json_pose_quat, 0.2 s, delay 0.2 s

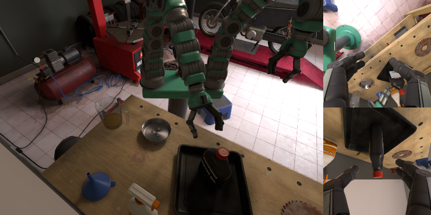R 651 10 220, 69 26 -68, -35 94 0, 83, tips 0 -51 145, 12 49 147, -12 49 147. L 443 330 331, 12 -5 -99, 96 27 10, 56, tips 0 37 146, 12 -36 147, -12 -36 146. Camera 1034 -179 740, -69 3 -72, 1 100 2
{"right": {"position": [0.651, 0.010, 0.220], "rotation": [0.396, -0.163, 0.901, 0.073], "gripper": 0.083, "thumb": [0.000, -0.051, 0.145], "index": [0.012, 0.049, 0.147], "middle": [-0.012, 0.049, 0.147]}, "left": {"position": [0.443, 0.330, 0.331], "rotation": [0.063, 0.605, 0.794, 0.016], "gripper": 0.056, "thumb": [0.000, 0.037, 0.146], "index": [0.012, -0.036, 0.147], "middle": [-0.012, -0.036, 0.146]}}

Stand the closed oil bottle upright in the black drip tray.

{"done": true}
